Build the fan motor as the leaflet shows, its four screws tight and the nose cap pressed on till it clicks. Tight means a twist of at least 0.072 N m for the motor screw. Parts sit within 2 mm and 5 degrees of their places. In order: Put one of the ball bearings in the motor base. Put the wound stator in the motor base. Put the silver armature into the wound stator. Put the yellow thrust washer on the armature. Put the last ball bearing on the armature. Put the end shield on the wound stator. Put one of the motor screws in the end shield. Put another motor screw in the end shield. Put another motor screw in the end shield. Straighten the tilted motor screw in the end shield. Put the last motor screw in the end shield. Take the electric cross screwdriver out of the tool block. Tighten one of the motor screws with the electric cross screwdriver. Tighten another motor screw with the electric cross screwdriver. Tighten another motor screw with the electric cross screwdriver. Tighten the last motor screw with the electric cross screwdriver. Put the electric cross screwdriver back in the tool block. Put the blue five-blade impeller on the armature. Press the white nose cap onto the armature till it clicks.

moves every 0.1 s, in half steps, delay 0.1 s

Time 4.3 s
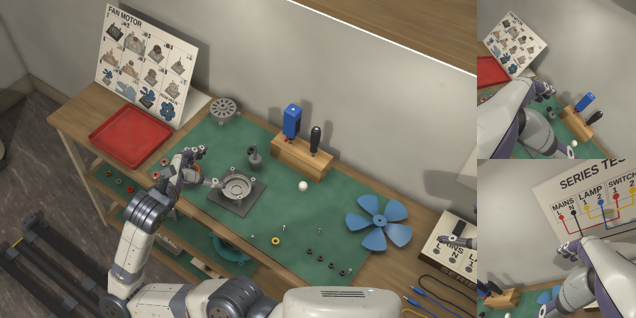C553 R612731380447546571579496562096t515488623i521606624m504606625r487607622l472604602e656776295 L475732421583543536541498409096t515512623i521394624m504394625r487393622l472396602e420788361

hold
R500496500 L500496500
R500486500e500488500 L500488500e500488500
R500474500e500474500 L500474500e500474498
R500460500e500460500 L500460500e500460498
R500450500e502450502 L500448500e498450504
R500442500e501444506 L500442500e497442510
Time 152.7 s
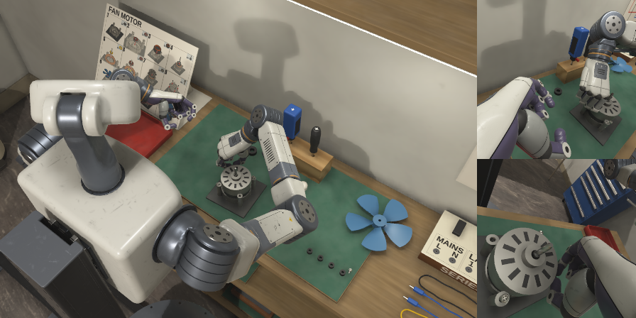C553 R484801472496600508402498479000t517535606i519554608m507544568r490541560l478540554e524756398 L449774491539571441416500445022t516479606i517428608m507457574r490460566l479461560e350768457

Rt500498500i499507500l500500502
Rm500500502r500500503l500500503
Rm499499504l500500502
Rm499499504r500500502l500500502
Rr500500502
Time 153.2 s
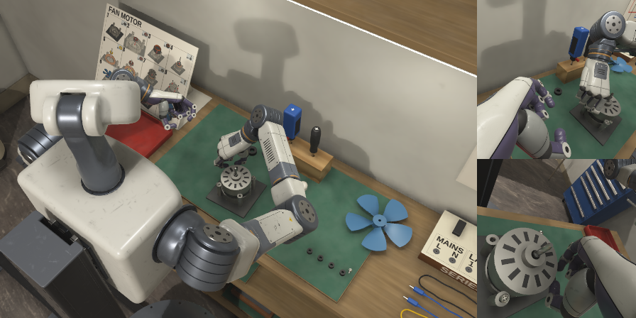C553 R484801472496600508402498479007t517531607i518563608m507544571r490541563l478540557e524756398 L449774491539571441416500445022t516479606i517428608m507457574r490460566l479461560e350768457

R500490500m500500502
R500468500
R500456500500506500500r500499501l501499501
R500458498500518502500
R498468496500530502500
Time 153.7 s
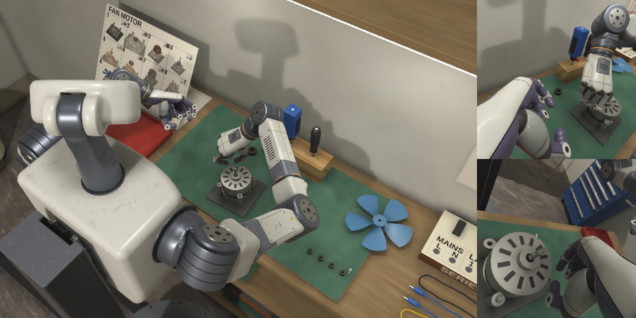C553 R484796472496600508402498480007t517531607i518563608m506543574r490541565l478540558e525755398 L449774491539571441416500445022t516479606i517428608m507457574r490460566l479461560e350768457

R499472494500538502500
R495474492500540502500
R495474490502542502500
R491476487502542504500
R489478483502542502500e517514459
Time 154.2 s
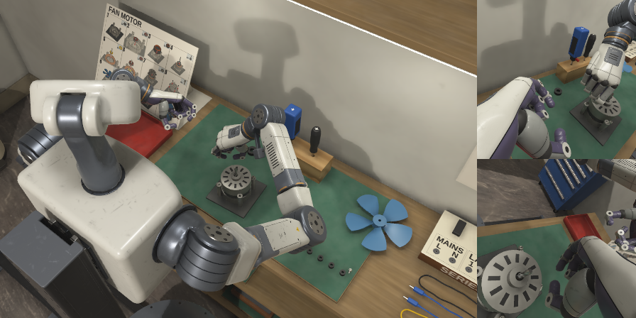C553 R483789471498600509401497510007t517531607i518563608m506543574r490540566l479539559e528758391 L449774491539571441416500445022t516479606i517428608m507457574r490460566l479461560e350768457

R488482479500542502500
R488486477500542502500
R486492477500542504500
R486498477500542504500
R486504475500542502500
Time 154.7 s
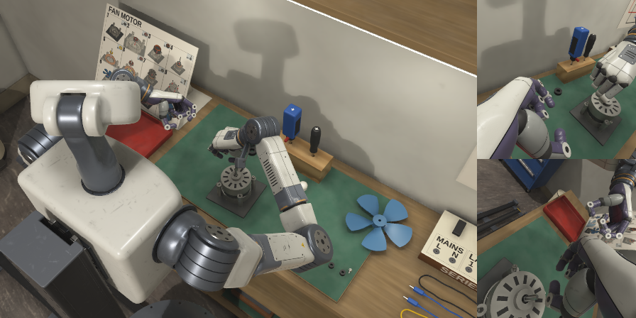C553 R480785466499599510410495544007t517531607i518563608m506543574r490540566l479539559e531762381 L449774491539571441416500445022t516479606i517428608m507457574r490460566l479461560e350768457

R486508475500542502500
R486512477502542502500
R486514479502542502500
R488518479500542502500
R490520481500542502500
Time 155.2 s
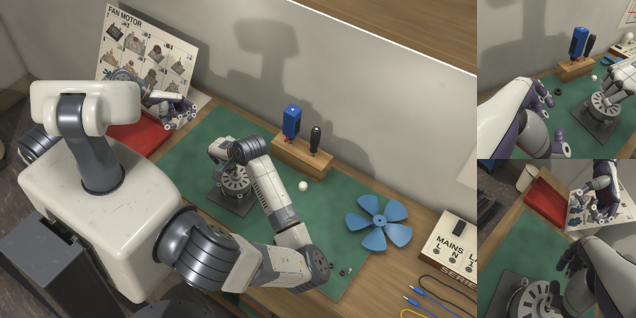C553 R477787460501599511432493573007t517531607i518563608m506543574r490540566l479539559e529769370 L449774491539571441416500445022t516479606i517428608m507457574r490460566l479461560e350768457

R489524483500542502500
R491526487500542502500
R493526489500540502500
R495524492500536502500
R497522494500530500500
